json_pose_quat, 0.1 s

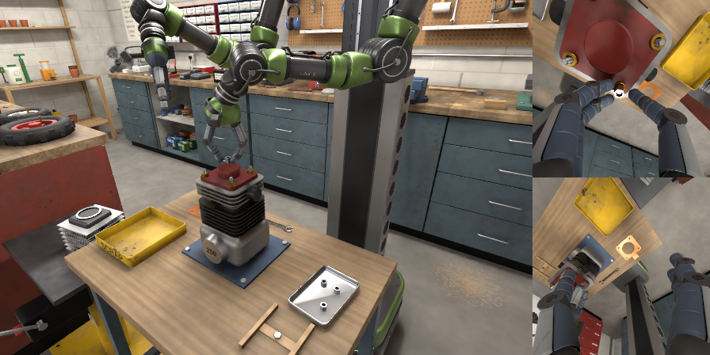R 534 -335 385, 0 0 -100, -59 -81 0, 126, tips 0 -75 146, 12 74 147, -12 74 147. L 510 -140 255, 0 1 -100, 46 -89 0, 19, tips 0 19 146, 12 -18 147, -12 -17 147. Base. Camera 1027 395 549, -70 -56 -44, -61 79 -4
{"right": {"position": [0.534, -0.335, 0.385], "rotation": [0.000, 0.951, -0.310, 0.001], "gripper": 0.126, "thumb": [0.000, -0.075, 0.146], "index": [0.012, 0.074, 0.147], "middle": [-0.012, 0.074, 0.147]}, "left": {"position": [0.510, -0.140, 0.255], "rotation": [0.002, -0.972, -0.237, -0.002], "gripper": 0.019, "thumb": [0.000, 0.019, 0.146], "index": [0.012, -0.018, 0.147], "middle": [-0.012, -0.017, 0.147]}, "base": [0.000, 0.000, 0.000]}

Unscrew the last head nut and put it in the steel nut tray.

{"right": {"position": [0.535, -0.335, 0.385]}, "left": {"position": [0.510, -0.142, 0.256], "rotation": [0.002, -0.999, 0.049, -0.002], "gripper": 0.020, "index": [0.012, -0.017, 0.147]}, "base": [0.000, 0.000, 0.001]}
